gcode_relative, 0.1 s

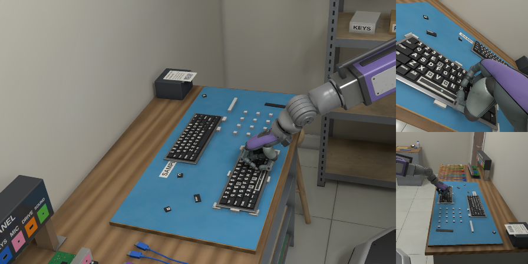R 639 70 28, 4 8 -100, 92 -38 1, 0, tips 18 35 105, 20 59 104, 7 32 70, -8 29 65, -17 31 56. Base. Camera 735 1167 872, 5 -84 -54, -100 -1 -8

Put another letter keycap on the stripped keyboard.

G91 G1 X0.2 Y-0.1 Z-0.8 A0.0 B0.0 C0.0 S0.3
